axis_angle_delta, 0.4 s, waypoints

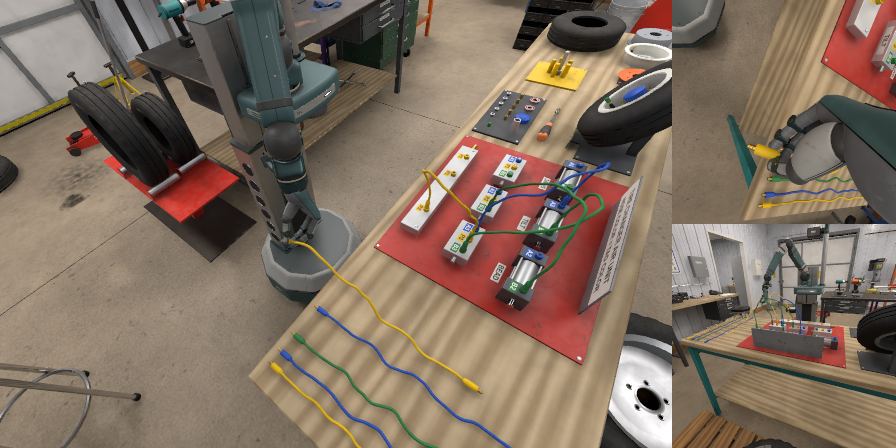R 422 -356 1001, -4 -72 -69, 48 59 -65, 3, tips 14 36 124, 25 56 125, 6 52 125. Base. Camera 806 -578 1570, -45 44 -78, 77 63 -8

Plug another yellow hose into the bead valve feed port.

position: -1.4 1.9 9.7; rotation: 0.20 -0.30 -0.93 16.9; gripper: 0.0; thumb: 0.4 2.4 -1.0; index: -0.3 -1.2 -0.6; middle: -0.1 -1.1 -0.6
